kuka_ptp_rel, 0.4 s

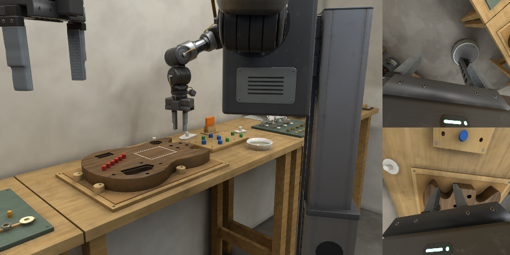R joints 94 66 -115 118 -70 -9 62, 394 -430 112, 0 1 -100, -98 21 0, 32. L joints 3 132 5 131 -64 36 140, 322 460 403, 0 0 -100, 0 -100 0, 110. Torso joints 836. Base. Camera 33 863 443, 23 -94 -24, -97 -23 -1

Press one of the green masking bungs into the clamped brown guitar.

R: PTP_REL {A1 -0.14, A2 12.68, A3 0.67, A4 -4.65, A5 -0.62, A6 1.13, A7 -16.92}
L: PTP_REL {A1 0.00, A2 -0.04, A3 -0.07, A4 -0.06, A5 -0.03, A6 -0.02, A7 -0.10}
